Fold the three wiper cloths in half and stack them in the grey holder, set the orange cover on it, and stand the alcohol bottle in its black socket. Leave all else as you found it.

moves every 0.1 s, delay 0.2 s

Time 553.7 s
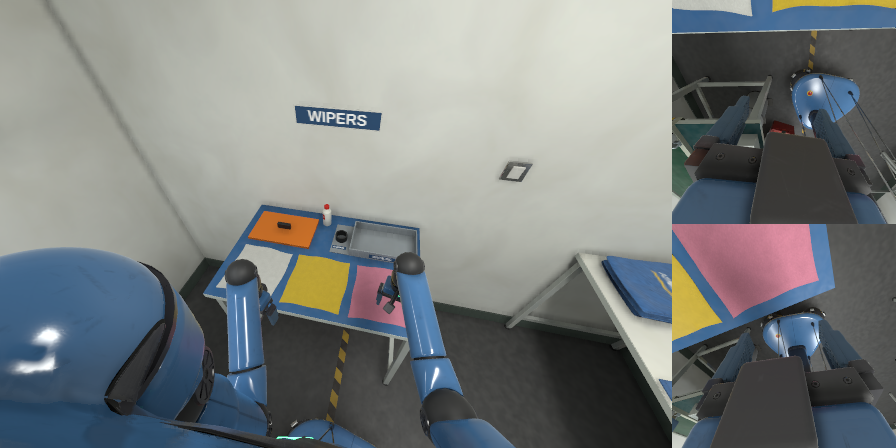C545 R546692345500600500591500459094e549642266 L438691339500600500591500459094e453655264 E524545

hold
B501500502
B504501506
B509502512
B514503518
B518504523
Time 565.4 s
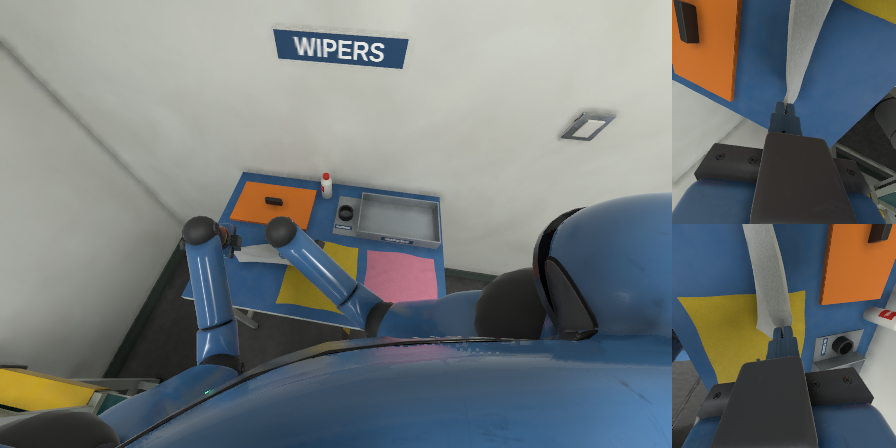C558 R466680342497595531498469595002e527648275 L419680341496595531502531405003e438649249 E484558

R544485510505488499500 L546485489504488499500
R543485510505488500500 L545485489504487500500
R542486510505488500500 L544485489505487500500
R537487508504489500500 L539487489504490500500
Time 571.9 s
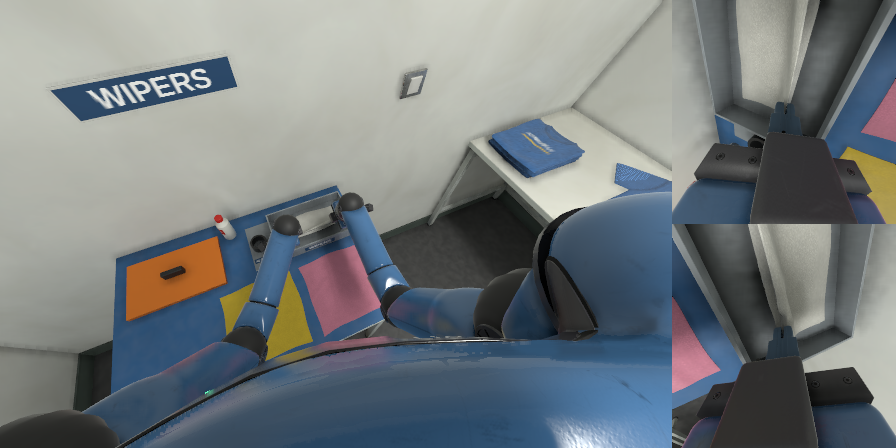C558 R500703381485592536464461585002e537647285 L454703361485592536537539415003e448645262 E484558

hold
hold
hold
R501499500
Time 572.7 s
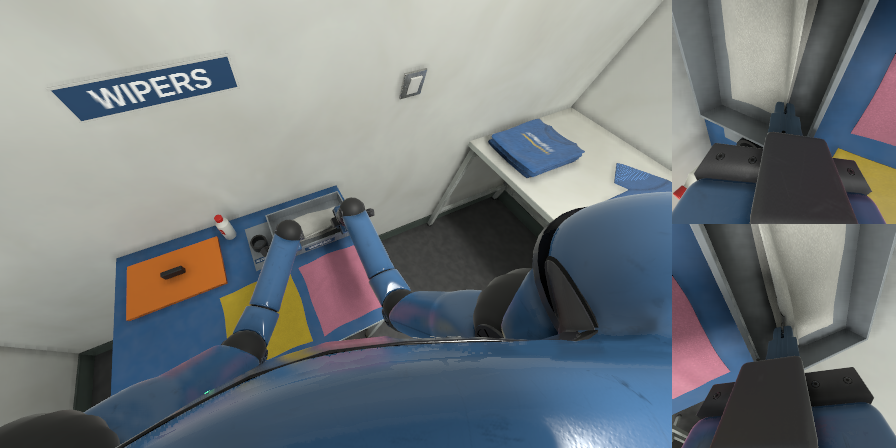C558 R501706379485593534463463585002e537648284 L455706359485593534537537415003e448646261 E484558

hold
hold
R500496499 L500496500
R500482499499500500500 L500482500499500500500
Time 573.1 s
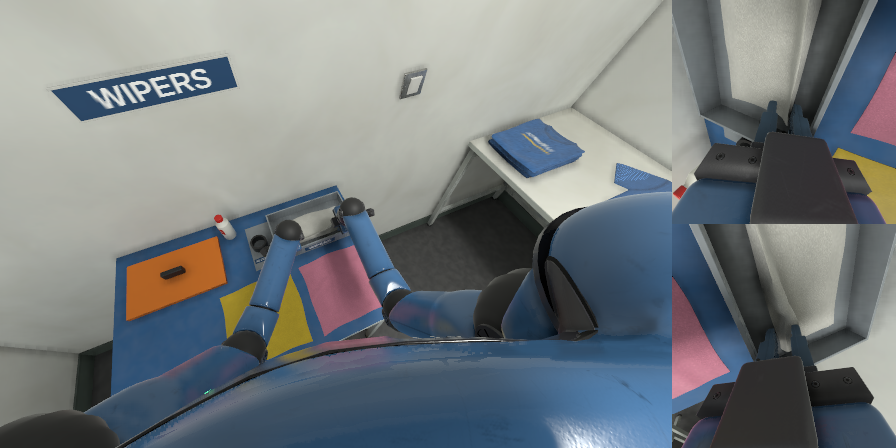C558 R501706379485593534463463585022e537647284 L455706359485593534537537415022e448646261 E484558

R499469497498500499500 L499468497498500499503
R494463488497500498506 L495463487497500499500
R488467475496500498508 L488468475496500499508
R481482462495500498500 L481482463495500498500
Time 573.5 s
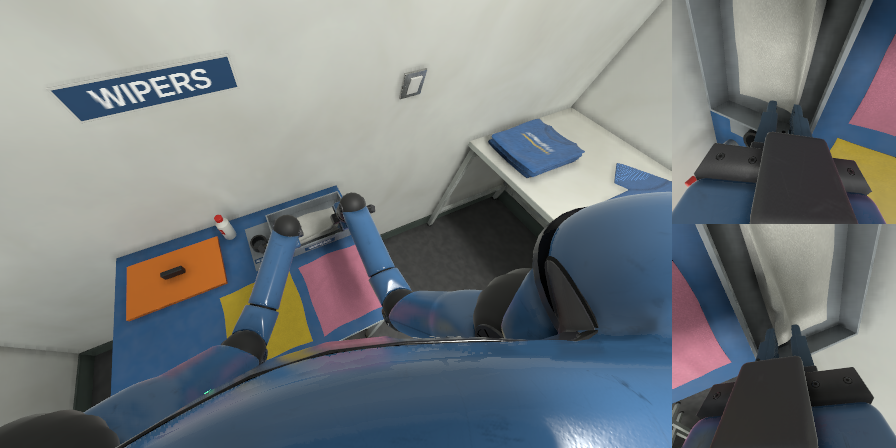C558 R501699378486593533463464586022e537647284 L455698358486593533537536414022e448646261 E484558

R476495454495500498513 L476496454495500498505
R474501451495500498500 L474502451495500498500
R474503451495500498506 L474503451495500498504
R475505451494500498500 L474505451494500498500
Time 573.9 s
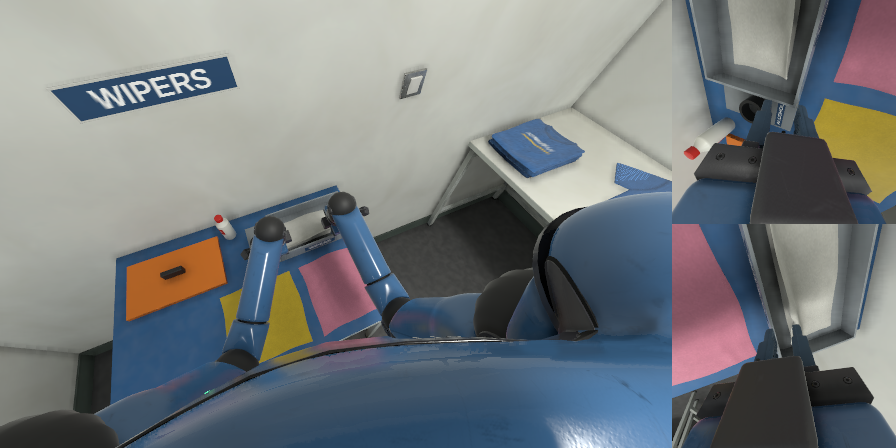C558 R493690363488596527462471588032e536649278 L447689343488596527538529412035e444649250 E484558

R476508451494500498500 L475508451494500498500
R476511452494500498500 L476511452494500498500
R476513452493500497500 L476514453493500498500
R476516452493501497500 L476516454493501497500
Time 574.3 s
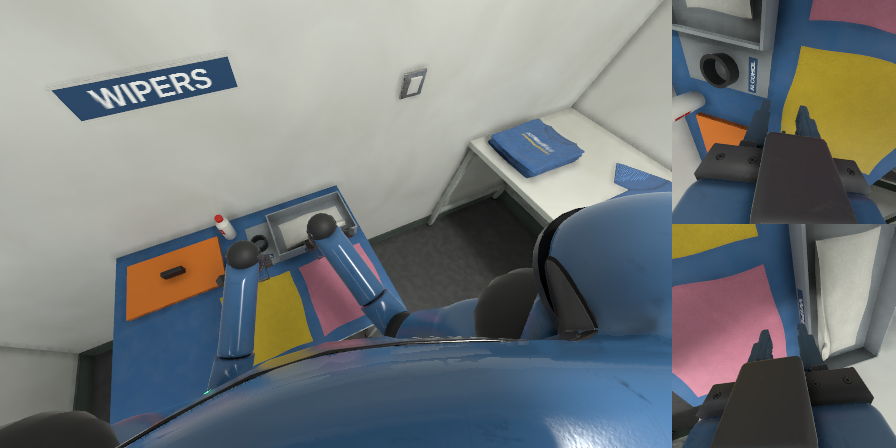C558 R482692342492598520462479590038e537650270 L436691322492598519538521410039e442651233 E484558

R476519452493501498505 L476518454493501497504
R477519453492501498500 L476518455493501498500
R478518454492501498500 L477518457493501498500
R480517460494500498497 L480516462494500498497
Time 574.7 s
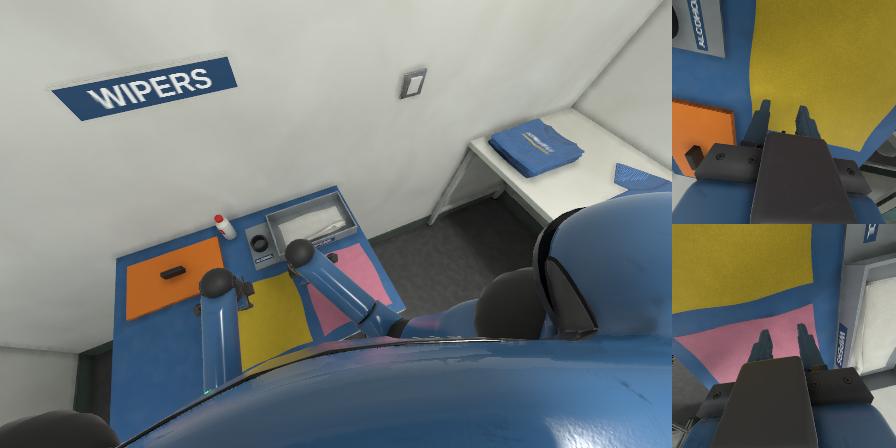C558 R471698321496599510462489592038e537650267 L425698301497600509538510408039e445650219 E484558

R484514468495500498500 L485513470495500499500
R491507482 L492507483
hold
hold
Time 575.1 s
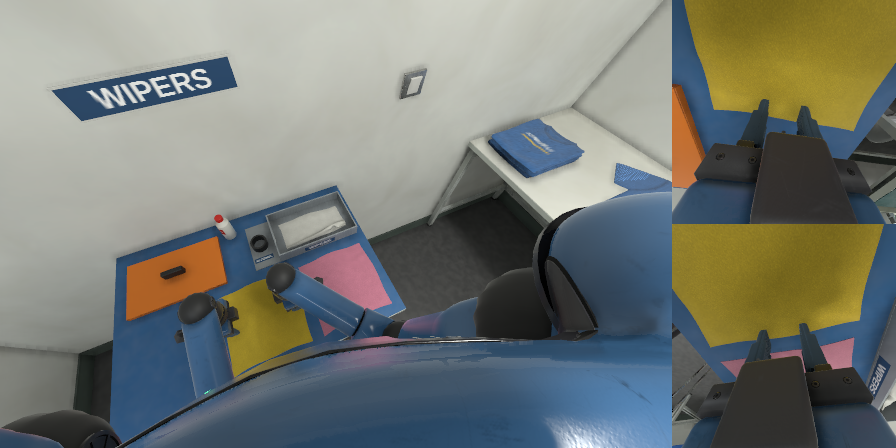C558 R463705303500600501463499593043e534650266 L416705285500600501537501407043e451649212 E484558

hold
hold
hold
R500507500499500500500 L500507501
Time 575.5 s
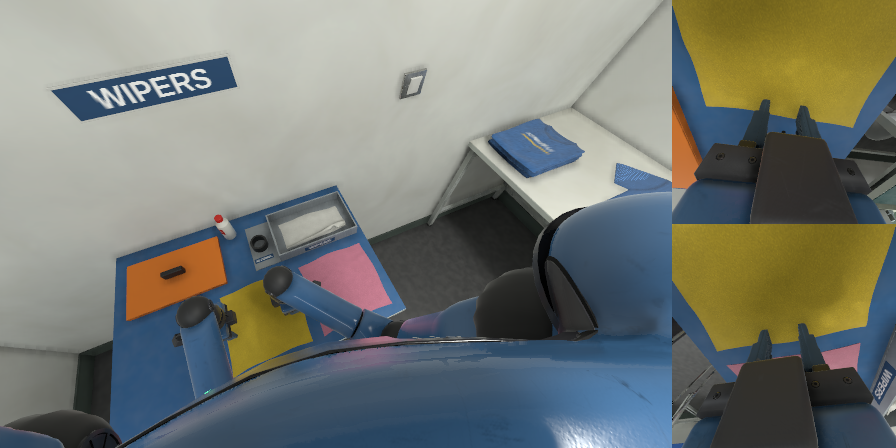C558 R462706302500600500463500593040e533650266 L416706283500600500537500407040e451648212 E484558

R501514501 L500514502
R501513502 L500514501
R501509501500500500492 L500509500500500500492
R500506500 L500505500
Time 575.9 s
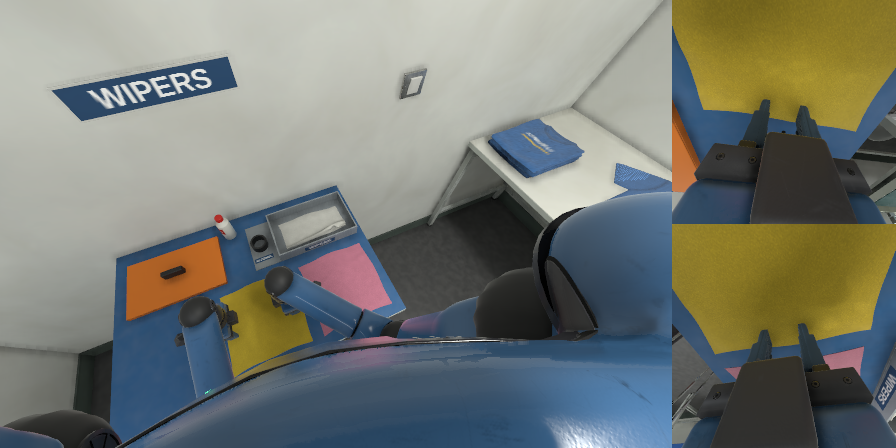C558 R462708302500600500463500593040e533650266 L416708284500600500537500407040e451649212 E484558

R500503499500500500490 L500504500500500500490
L500503500
R500503500500500500490 L500503500500500499490
R500503501500500500490 L500503500500500499490
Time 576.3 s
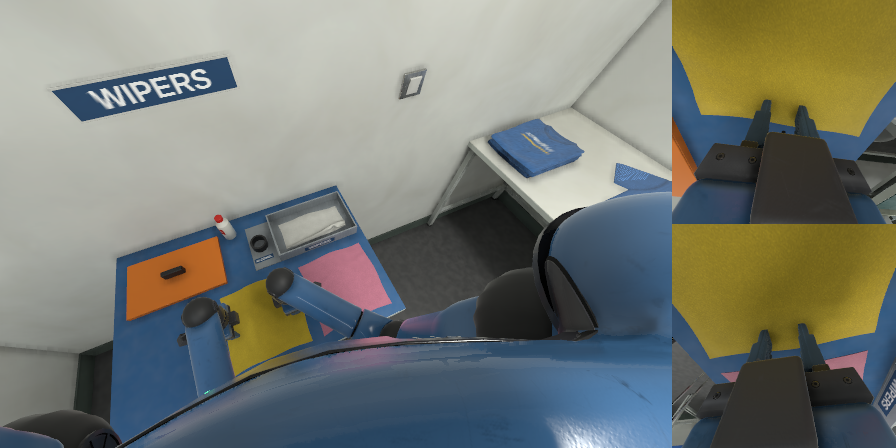C558 R462711303500600500463500593037e533650267 L415711284500600500537500407031e451649213 E484558

R500503501500500500490 L500504500499500500490
R500503500500500500490 L500503500499500500490
R500503500500500500491 L500503499500500499494
R501503500499500500494 L500503499500500499494
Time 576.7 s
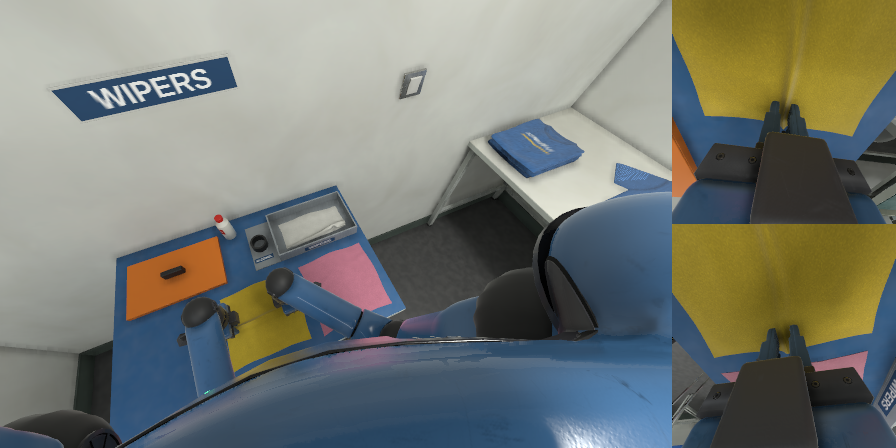C558 R462711303500600500463500593019e533650267 L416711284500600500537500407013e451649213 E484558

R501503500499500500495 L500504499
L500503499
hold
hold
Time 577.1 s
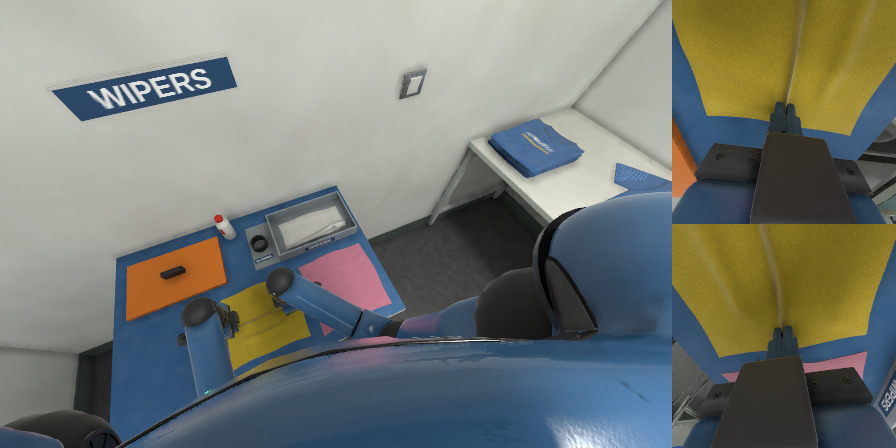C558 R462711303500600499463500593003e533650267 L416711284500600500537500407004e451649213 E484558

R502487500504500501500 L501487501504500502500
R502469502509500503500 L501469502508500503500
R502455505512500505500 L502455504512500504495
R505449507513500505500 L504449507513500506500
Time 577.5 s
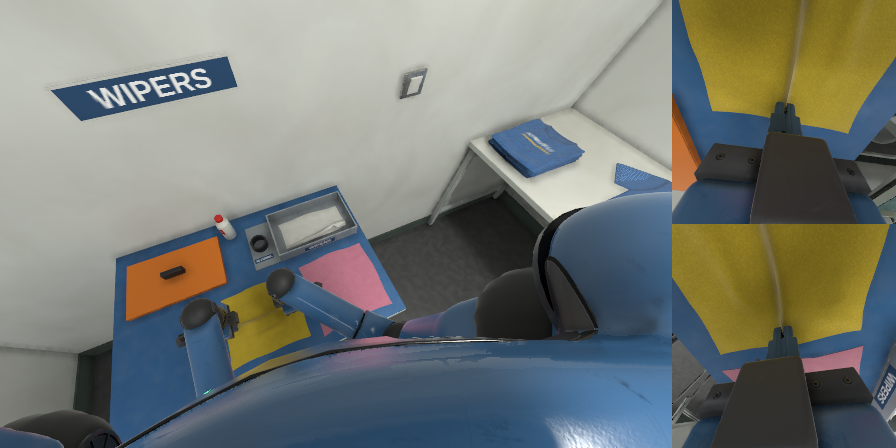C558 R463707303498600504463496593003e535650265 L416707284498600504537505407003e452648210 E484558

R507449513513500505500 L507449513513499506500
R509451520512499505500 L509451520512499505500
R511455528511499504500 L511454527511500504500
R513459534510500503500 L514459533510500504500
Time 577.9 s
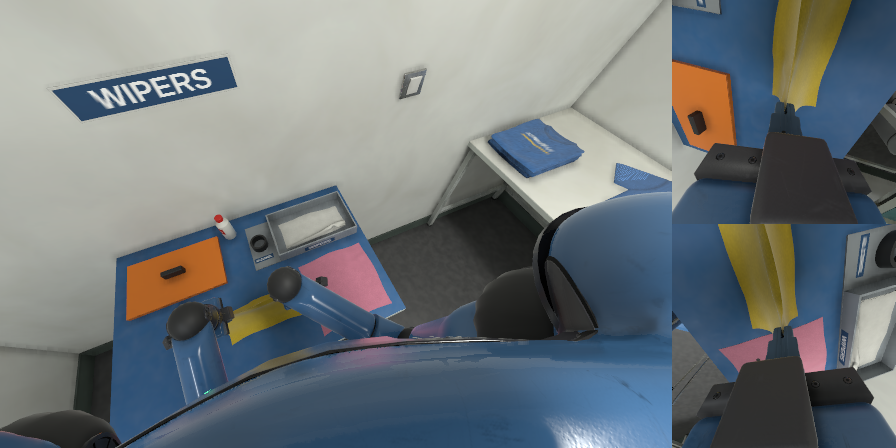C558 R464685308490597523464475590003e539651263 L418685289490597523537525410002e453646204 E484558

R517468541508500503500 L517469539508499503500
R520478545507499502500 L519478544506499502500
R521488548505500501500 L521488548504500501500
R522496550503500501500 L522496549502500501500
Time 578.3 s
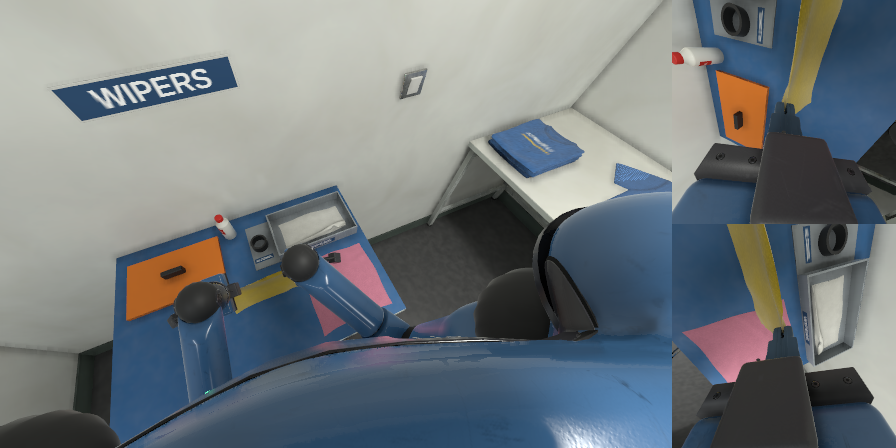C558 R472669323484592535465461585003e541651263 L425669304484592536536539415002e446648210 E484558

R522499550 L522499549502500501500
R521500549502500500500 L522500549502500500500
R521500549 L521501548502500500500
R522500549502500500500 L521500548502500500500
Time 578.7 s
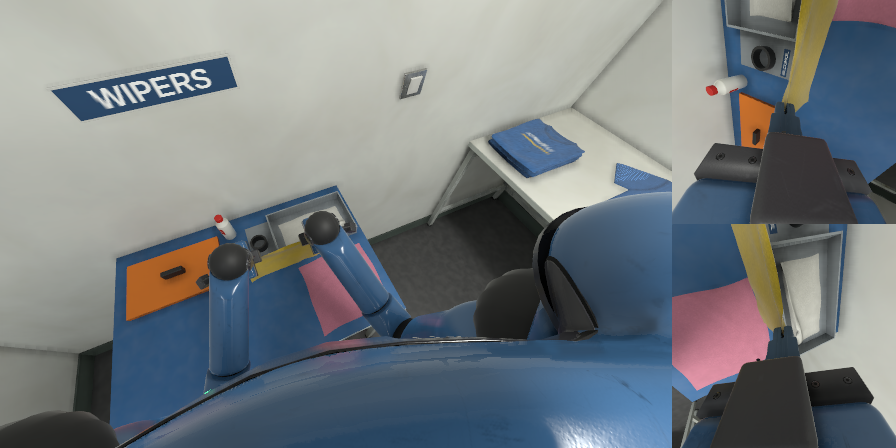C558 R481667345483591539465458583003e538650268 L435667326483590539535543417002e442651230 E484558

R522500549502500501500 L522500548502500500500
R521501549502500501500 L521501549502500501500
R518503550502500500500 L518503550
R513505550502500500500 L513505550502500500500
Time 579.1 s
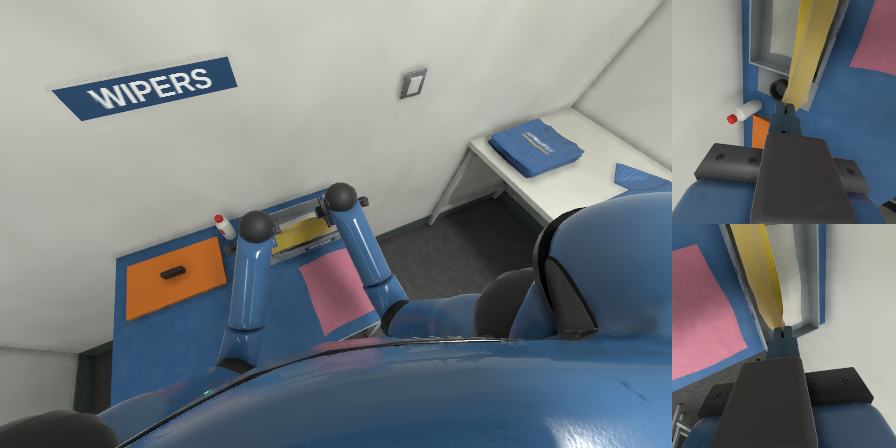C558 R491667367482590540465456582003e536649278 L445667348482589541535545418002e445649250 E484558

R504510550 L503511550
R494515549 L494516548
R486520546 L486520546
R483523539 L483524539
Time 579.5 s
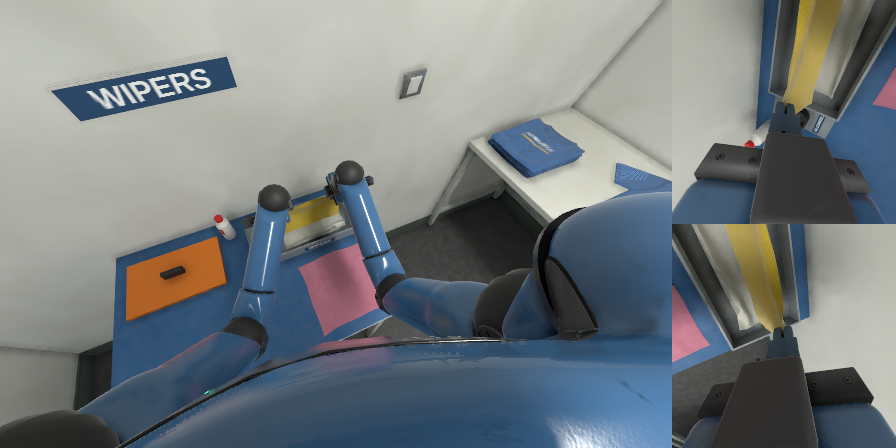C558 R495671390481589542465454582003e533644292 L449671370481589542535546419002e448643268 E484558

R492525514 L491526515500500500500
R503526488500500500500 L502527489499500500500
R510524473499500499500 L509525473499500499500
R512521470498500499500 L512522469499500499500
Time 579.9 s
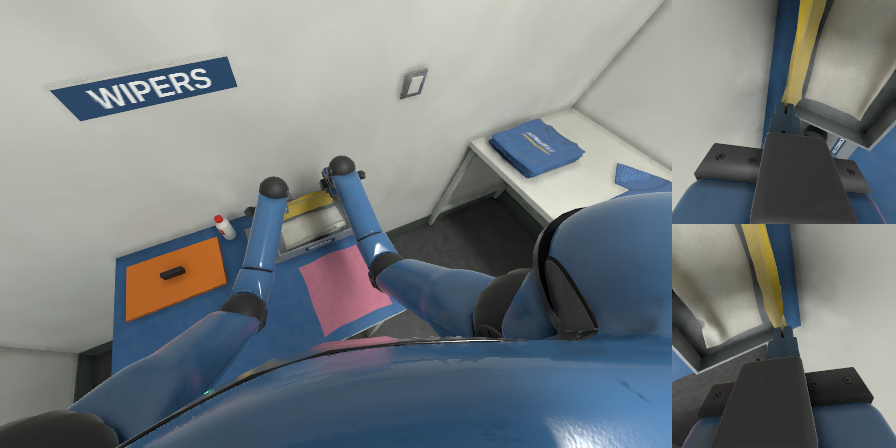C558 R492682400482589541465455582003e530638302 L446682381482589541535545418002e448637278 E484558

R511523471498500499500 L512523471498500499500
R510526474498500499500 L510526475497500499500
R509527478497500499500 L509528477496500498500
R509526479496500499500 L509527478496500498500
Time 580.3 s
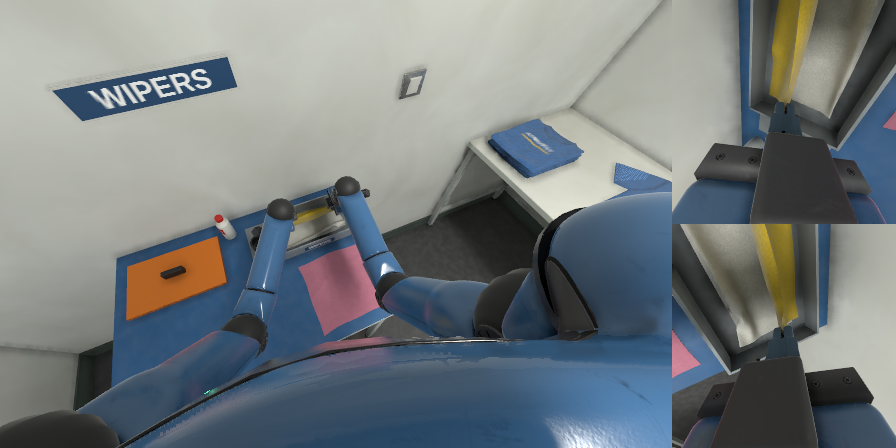C558 R496692389483591539464457583003e533644294 L450692370483590539536543417002e447643270 E484558

R509523481497500499500 L508522481497500499500
R507518484498500499500 L507518484498501499500
R504510491 L504510490
L501503497
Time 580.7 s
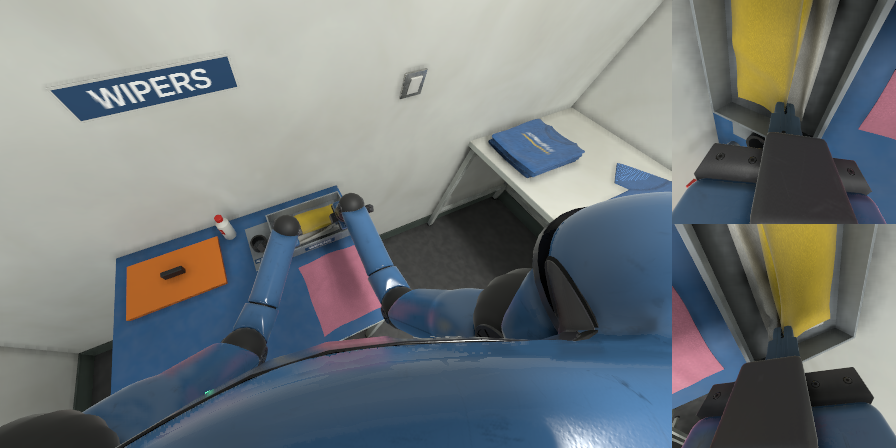C558 R500703380484592535463462585003e537647285 L454703360485593535537538415002e448645262 E484558

R500500500
hold
hold
hold
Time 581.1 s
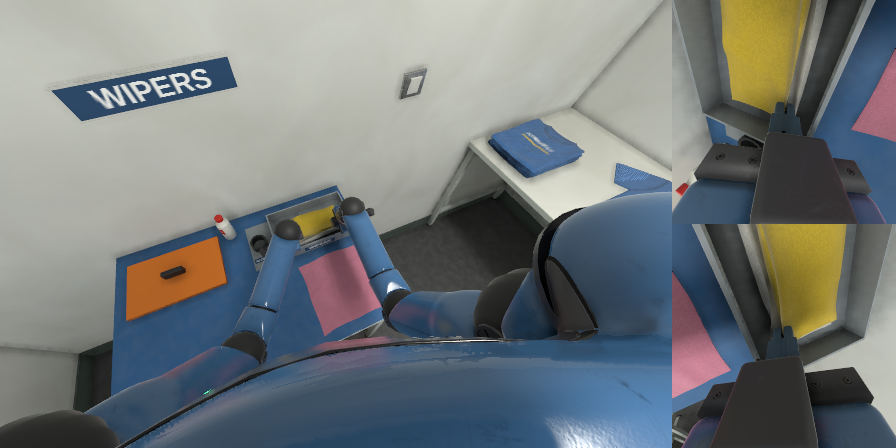C558 R501705379485593534463463585003e537648283 L455705359486593534536537415002e448646260 E484558

hold
hold
hold
R500500500500500500519 L500500500500500500520
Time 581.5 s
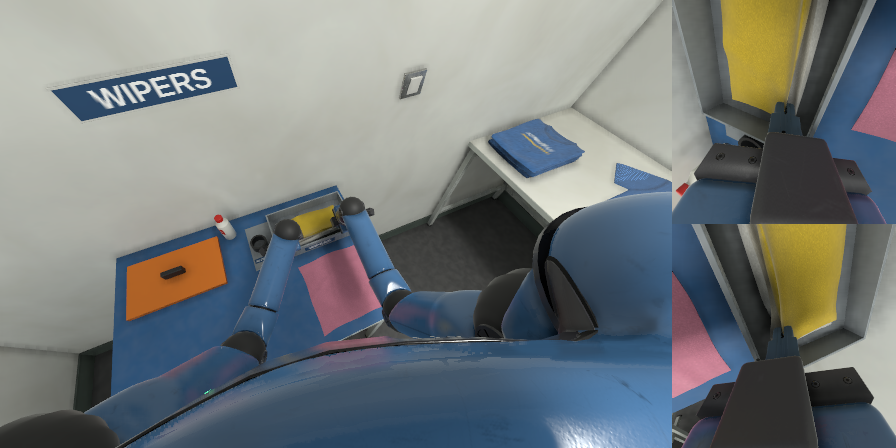C558 R501705379485593534463463585003e537648284 L455705359486593534536537415002e448646261 E484558

hold
hold
hold
hold
hold
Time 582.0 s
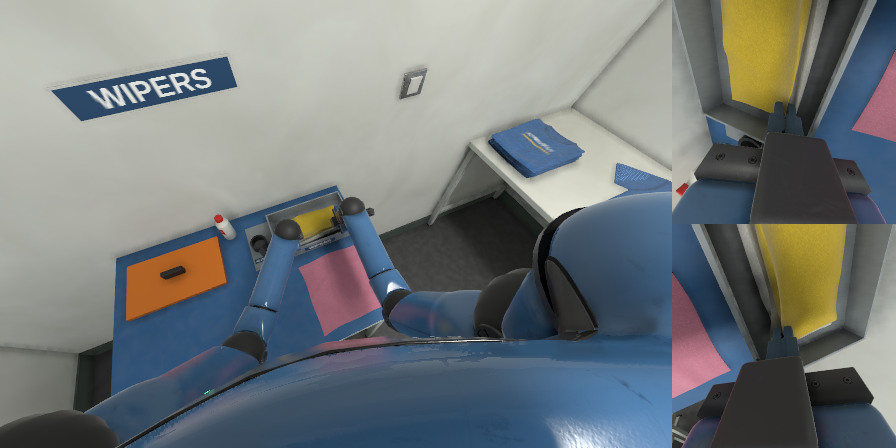C558 R501705379485593534463463585005e537648283 L455705359486593534536537415013e448646260 E484558

R500492500499500499500 L500492500
R500479499 L500479500499500500500
R503469494498500499504 L503469494497500499503
R508466485495500498500 L508465485495500498500
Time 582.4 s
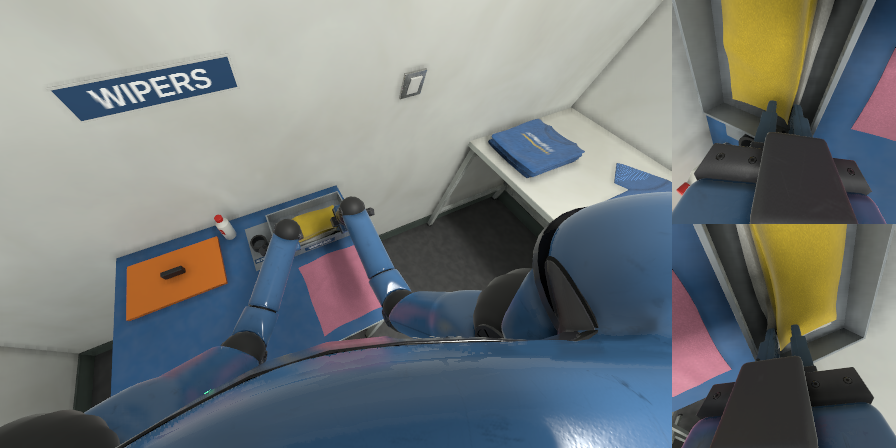C558 R501703378485593534463463585022e537647284 L455703359486593534536537415022e448646260 E484558

R514473475494500498511 L514474474494500498511
R520489464493500497500 L520489464494500497500
R524502457493500496516 L524501457493500497516
R525507455492500497500 L524507455492500497500
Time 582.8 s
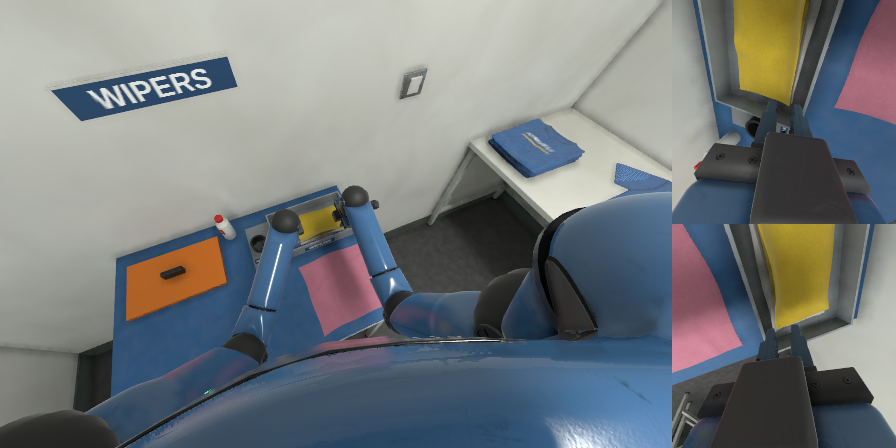C558 R503691374487595529462468587022e538648281 L457691354488595530537532413022e448647259 E484558

R525512456491500497500 L524512456491500497500
R524517457491500496500 L523517457491499496500
R522522459491500496500 L522522459491499496500
R521524460491500496500 L522524460491500496500
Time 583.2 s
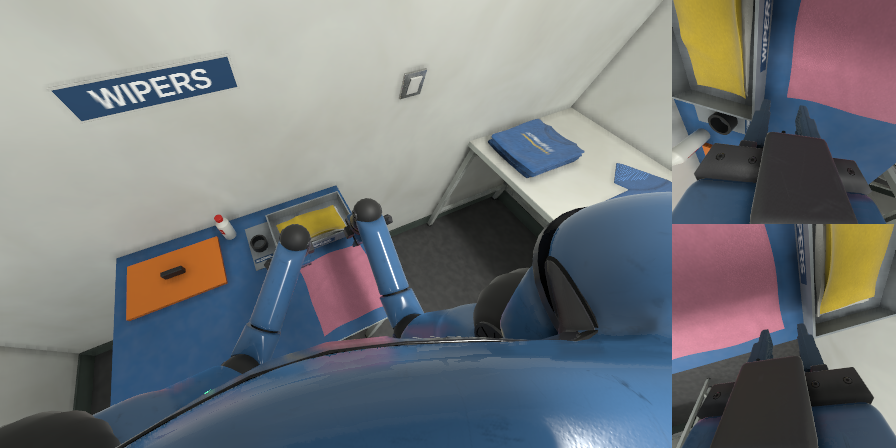C558 R515692353492598517461481590038e543651269 L469692334492598518538519410038e448649249 E484558

R520522464492500496505 L520523463491500496505
R517519470493500496500 L516520469492500497500
R511514479495500497500 L511513480495500498500
R505506491 L505506491
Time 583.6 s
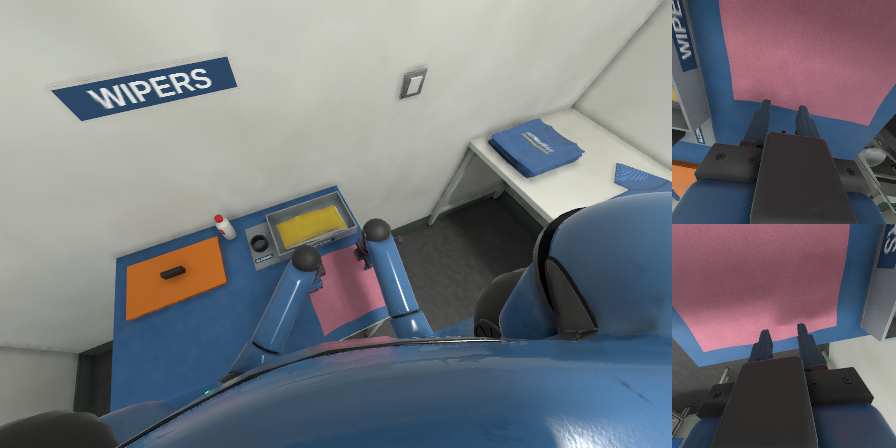C558 R523701337497600506460494592038e547651256 L477701318497600506540507408038e446650241 E484558

R501501499499500500505 L501501498499500499497
hold
hold
hold
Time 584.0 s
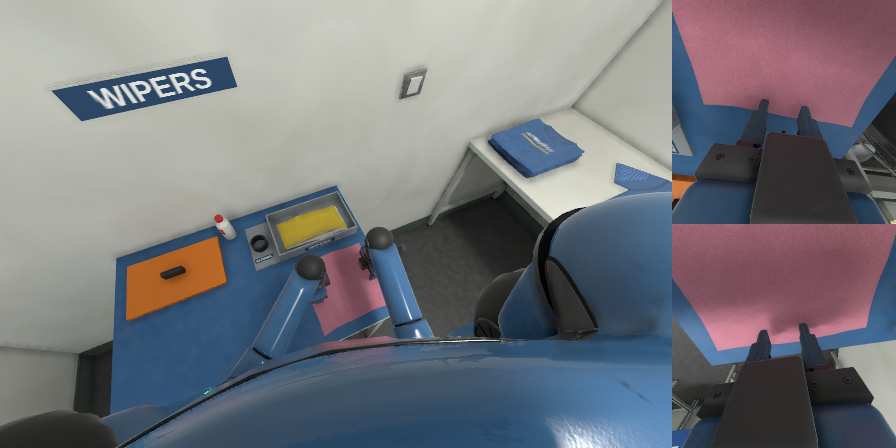C558 R527706330500600500460500592043e547651253 L481706310500600500540500408043e446651239 E484558

hold
R500499500500500500503
hold
R500500500
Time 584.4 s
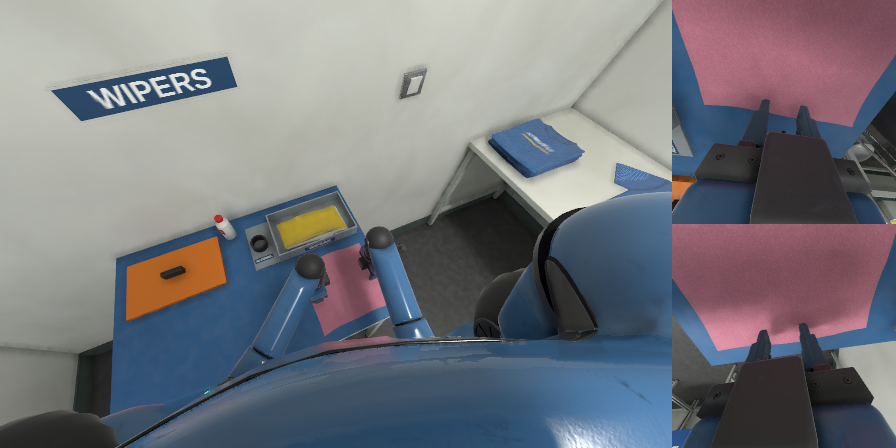C558 R527706330500600499460501592043e547651253 L481706310500600499540499408040e446651239 E484558

hold
R500500500500500500494
R501504500 L500504501
R501511501501501500500 L501511502501501500500
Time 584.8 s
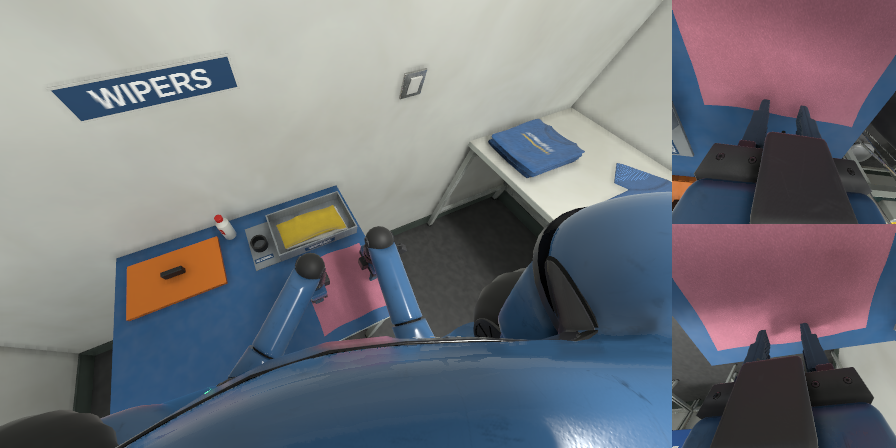C558 R527706330500600499460501592046e547651253 L481706310500600499540499408040e446651239 E484558

R501513501501501500504 L501514502
R501511501 L501511501
R501508500500500500492 L500507500500500500492
L500504500
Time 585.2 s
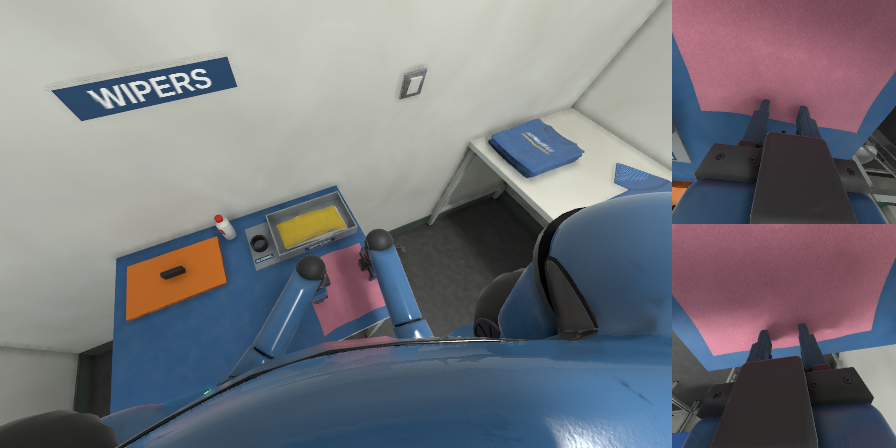C558 R527710331500600500461500592040e547651253 L481710311500600500539500408040e446651239 E484558

R500503500500500500490 L500504500500500500490
R500503501500500500490 L500503500
R500503501500500500490 L500503501500500500490
R500503501500500500490 L500504501500500500490
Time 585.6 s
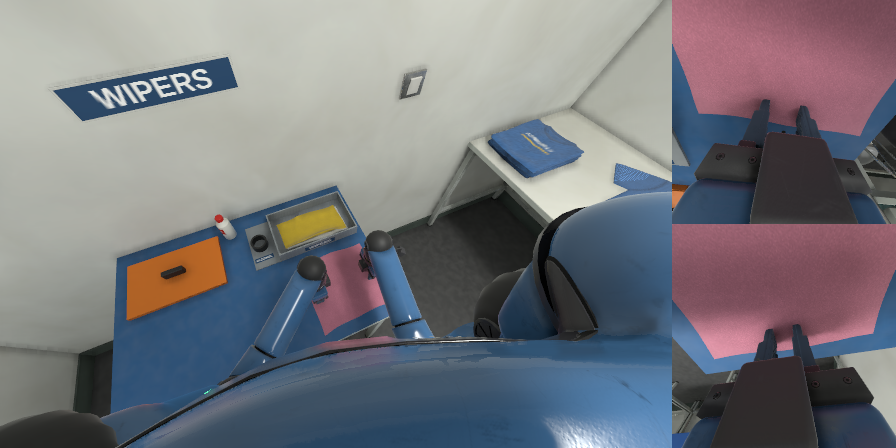C558 R528711331500600500461500592026e548651254 L482711312500600500539500408040e446651240 E484558

R500503501500500500494 L500503500500500500490
L499503500500500500490
L499503500500500500492
L499504500500500500494
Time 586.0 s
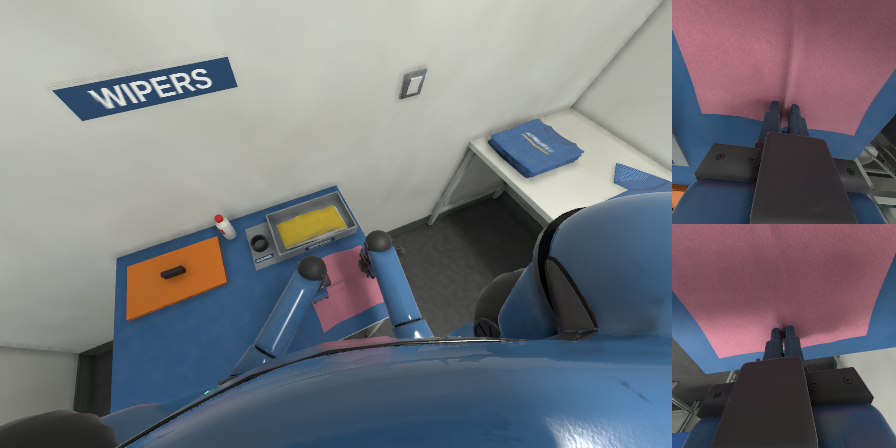C558 R528711331501600500461500592008e547651254 L482711312500600500539500408016e446651240 E484558

hold
L499503500
hold
L499503500500500500495
hold
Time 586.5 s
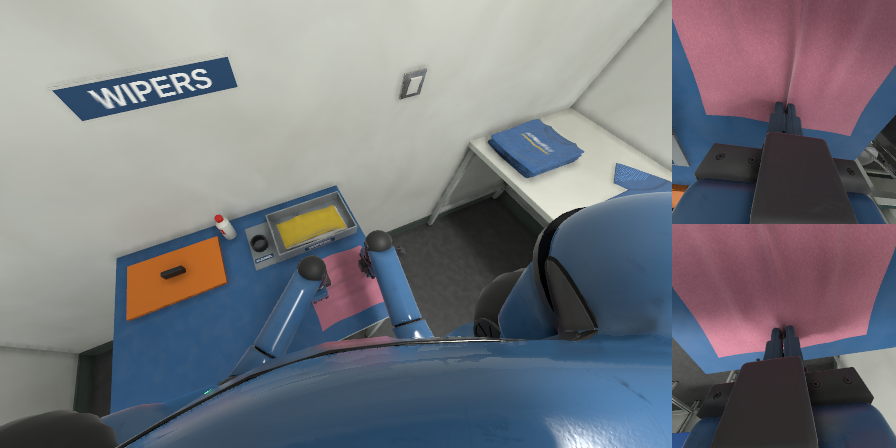C558 R528711331500600500461500592007e547651254 L482711312500600501539500408004e446651240 E484558

hold
R499487502504500502500 L498487501503500502500
R498470504509500504500 L498470503508500504500
R498457505512500505495 L498457504511500505500
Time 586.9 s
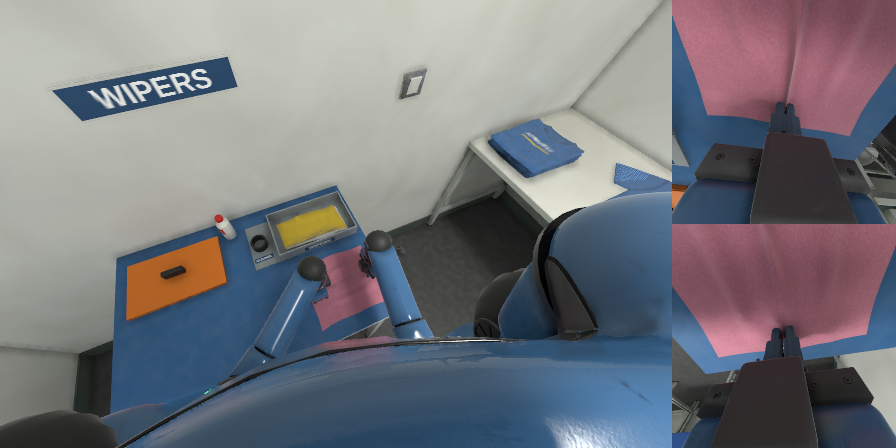C558 R528711331500600500461500592007e547651254 L482711312500600501539501408002e446651240 E484558

R497450506513500506500 L496450505513500506500
R493449511512500506500 L493449511513500506500
R489451518512500505500 L490451519512500505500
R489463520509499503500 L490463520509500504500
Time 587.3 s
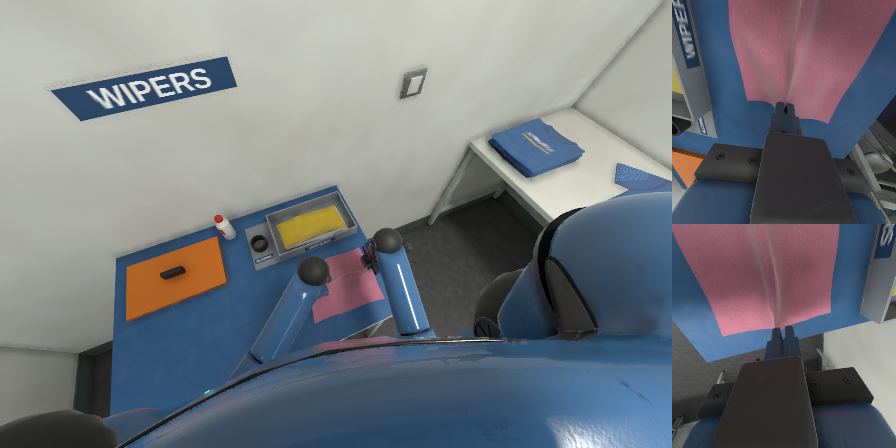C558 R527697332494599514462485591006e549650246 L481697313494599514539515409002e445651236 E484558

R494483512 L494483512
hold
hold
hold
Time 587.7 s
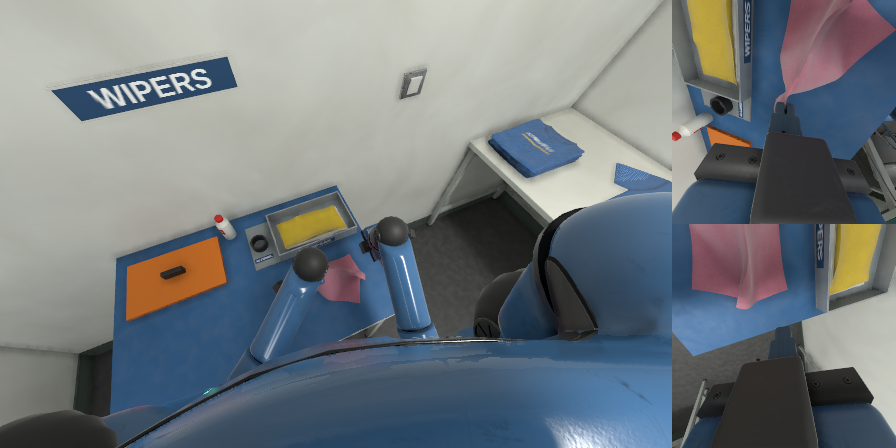C558 R523678339488595529462469587000e548651250 L477678320488595529537531412002e446651238 E484558

hold
hold
hold
hold
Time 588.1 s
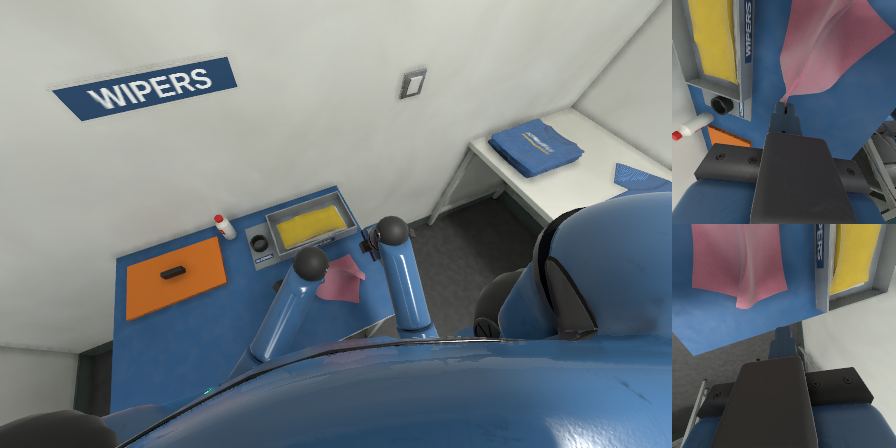C558 R523678340488595529462469587000e548651250 L477678320488595529537531413002e446651239 E484558

hold
hold
hold
hold
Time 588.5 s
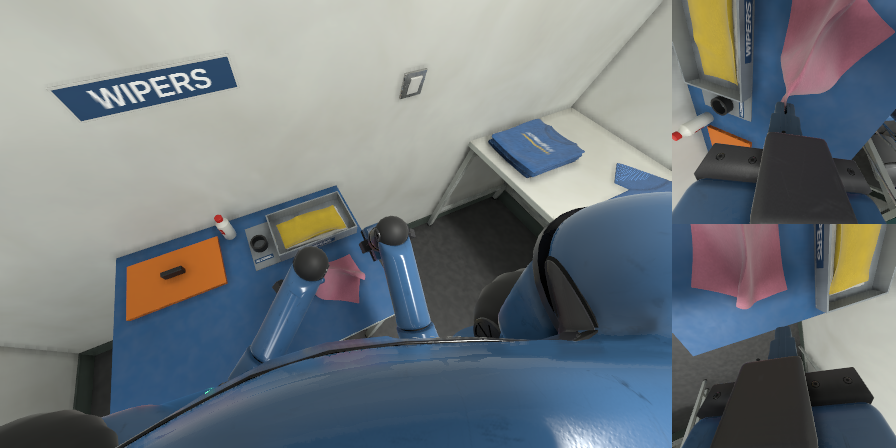C558 R523678339488595528462469587000e548651250 L477678320488595529537531412002e446651238 E484558

hold
hold
hold
hold
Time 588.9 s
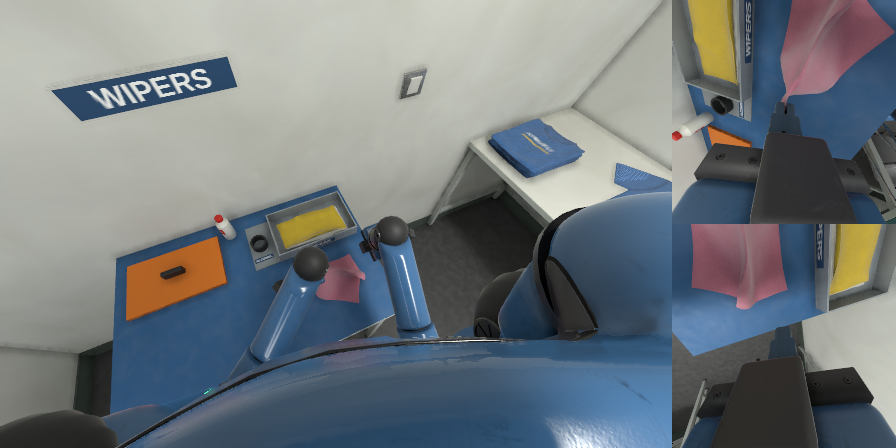C558 R523678339488595529462469587000e548651250 L477678320488595529537531413002e446651238 E484558

hold
hold
hold
R499504494499503503514
R499508487499506507520
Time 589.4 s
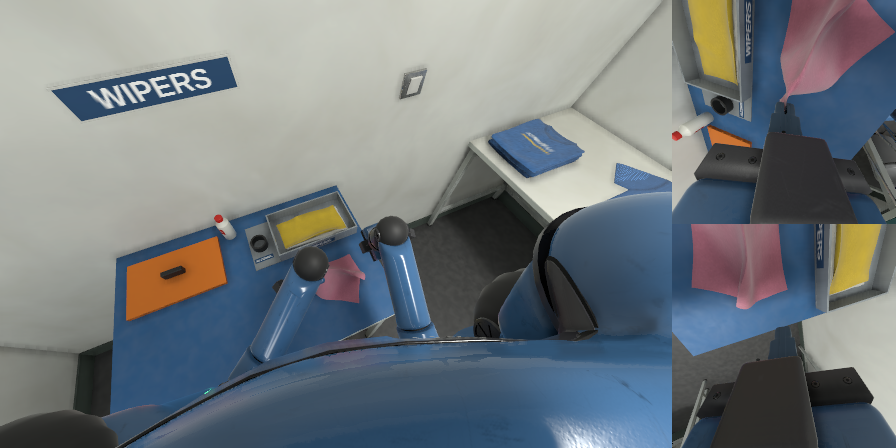C558 R523678339488595529462469587000e548651250 L477678320488595529537531413002e446651239 E484558

R498511481499509510500
R498513478498511512530
R498514477498511512500
R497515477498511512513
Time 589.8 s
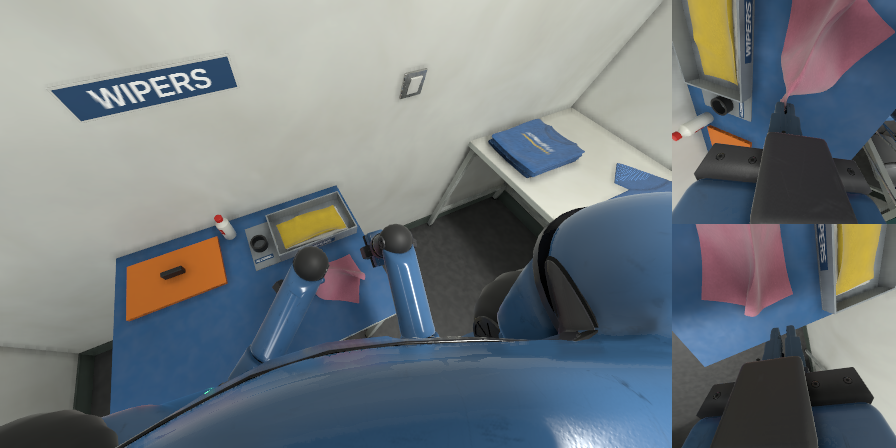C558 R522682334482594528473467591017e550649243 L477678320488595529537531412002e446651238 E484558

R496519479498511512500
R494523483499510511500
R492526493499506507500
R491525502499502503500
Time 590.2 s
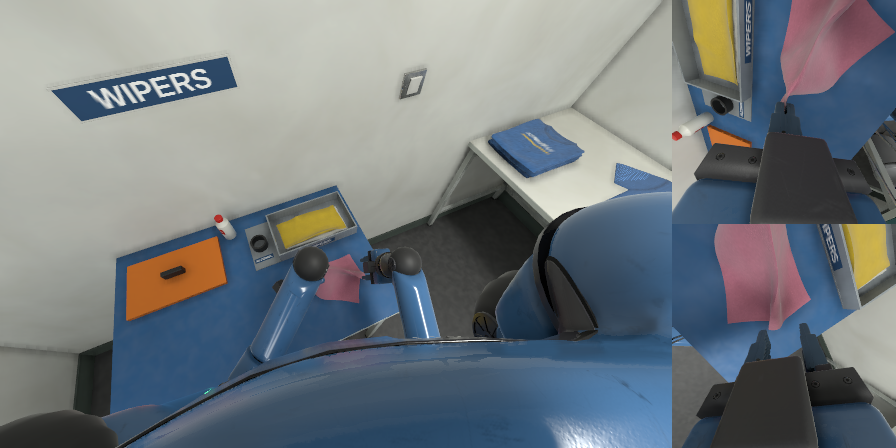C558 R521689325469590530495467594044e550645229 L477678320488595529537531413002e446651239 E484558

R494515504
R498505502500500500504
hold
hold
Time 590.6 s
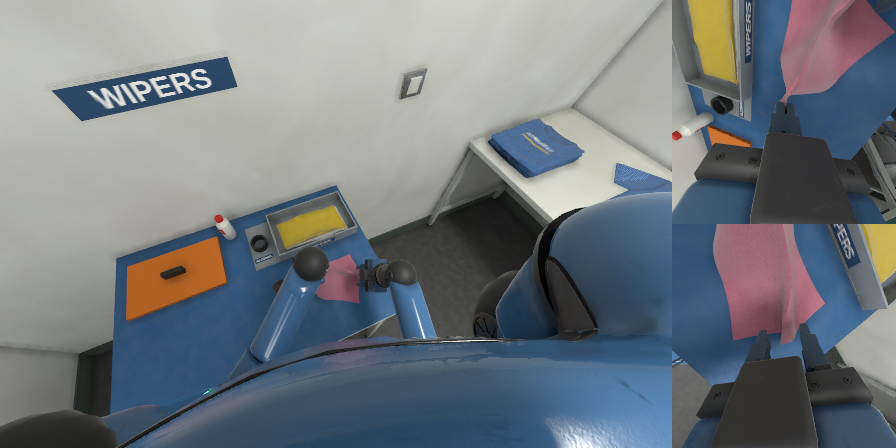C558 R518699324465589531503468595044e551645227 L477678320488595529537531413002e446651238 E484558

hold
R500499500500500500497
hold
R500500500
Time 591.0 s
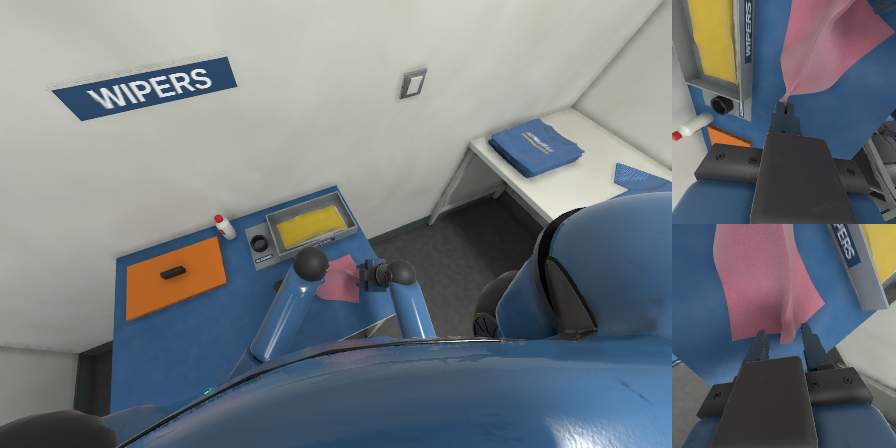C558 R518699324465589531503468595048e551645227 L477678320488595529537531413002e446651239 E484558

R500500500500500500507
hold
R499503501
R496510504
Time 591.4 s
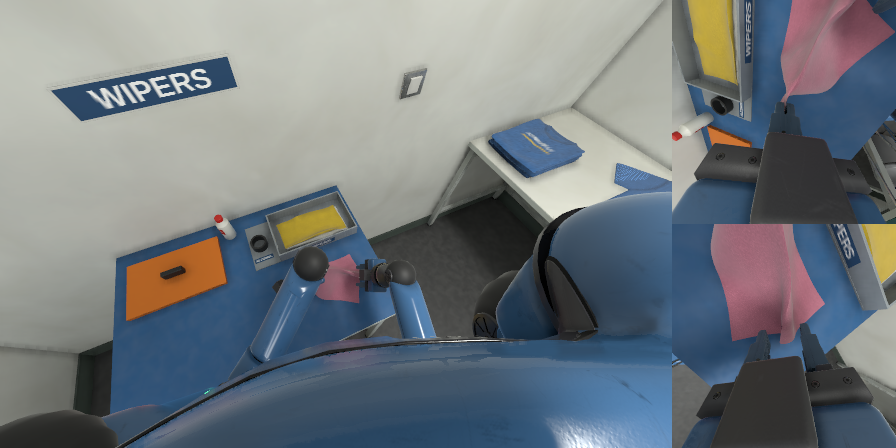C558 R518699324465589531503468595045e551645227 L477678320488595529537531413002e446651238 E484558

R494515505
R494517506
R496512504
R499505502
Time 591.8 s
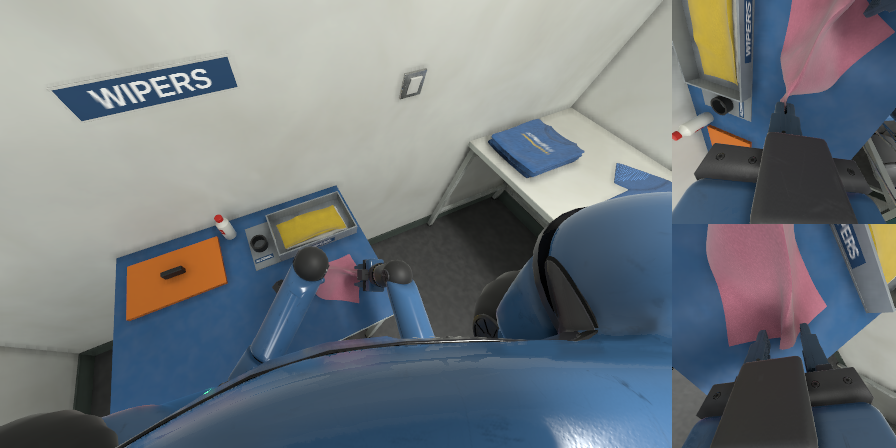C558 R516702325465589531503468595045e552645229 L477678320488595529537531413002e446651239 E484558

R500501500
hold
R500499499501500500488
hold
